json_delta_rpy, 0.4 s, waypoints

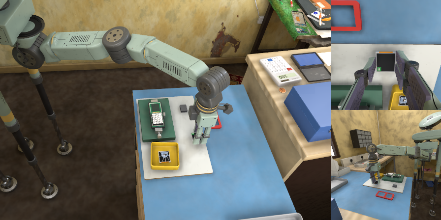R 859 -255 46, 0 0 -100, 23 -97 0, 35. Camera 738 -823 853, 0 63 -78, 99 9 7

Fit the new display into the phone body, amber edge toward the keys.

{"arm": {"position": {"x": -43.6, "y": 26.5, "z": 36.7}, "rotation": {"roll": 0.1, "pitch": -0.3, "yaw": -25.3}, "grip": 0.26}}
